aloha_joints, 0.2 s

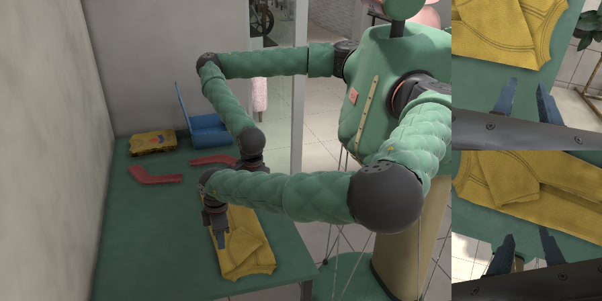R joints 90 22 -102 121 84 -80 66, 555 79 160, -1 -1 -100, 55 -83 0, 39. L joints 102 47 -121 114 89 -67 -116, 699 226 128, 0 0 -100, 1 100 0, 31. Torso joints 705. Base. Camera 791 1054 923, -13 -85 -50, -98 19 -7
[1.786, 0.828, -2.108, 1.982, 1.546, -1.170, -2.027, 0.29, 1.567, 0.387, -1.776, 2.104, 1.458, -1.399, 1.145, 0.35, 0.705, 0.000, 0.000, 0.000]

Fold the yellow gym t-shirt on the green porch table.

[1.771, 0.830, -2.114, 1.975, 1.531, -1.158, -2.029, 0.29, 1.532, 0.323, -1.776, 2.057, 1.431, -1.395, 1.282, 0.35, 0.710, 0.000, 0.000, 0.000]
